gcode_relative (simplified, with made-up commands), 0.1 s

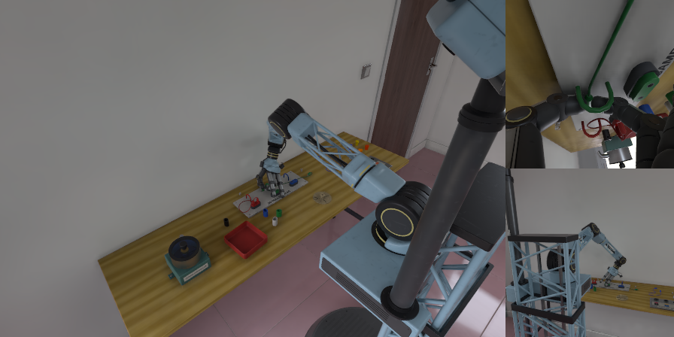R 789 -52 19, -17 49 -86, -98 3 21, 5, tips 0 -16 157, 30 118 163, 0 12 160, -30 120 161. Base. Camera -171 717 1051, 65 -48 -59, -62 -79 -5

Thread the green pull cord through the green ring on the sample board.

G91 G1 X-0.1 Y3.2 Z4.4 A0.0 B0.0 C0.0 S0.0
M100 (index) 0.0 -4.3 3.4
M100 (ring) 0.0 -3.3 2.7
